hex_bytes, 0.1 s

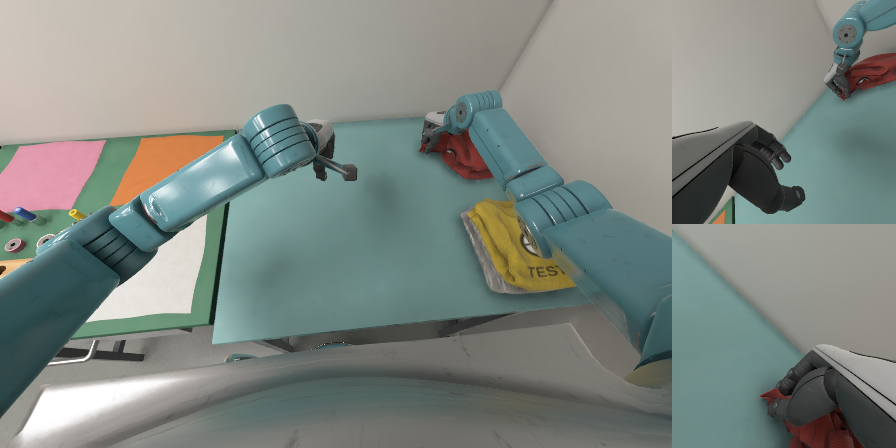R 263 531 568, 0 100 0, -10 0 100, 1, tips 14 33 125, 21 48 125, 5 50 127. L -22 394 369, 7 99 15, -15 16 -98, 36, tips 15 -21 124, 21 -73 125, 4 -73 125. Base. Head -6 60. Camera 547, 0 87 50, 100 0 0

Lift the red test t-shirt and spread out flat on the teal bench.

8008037B37E47FD800FFF8008008008008008008008008007F480F7FD7FA7E98209F0800800800800800800800800800800800800800800
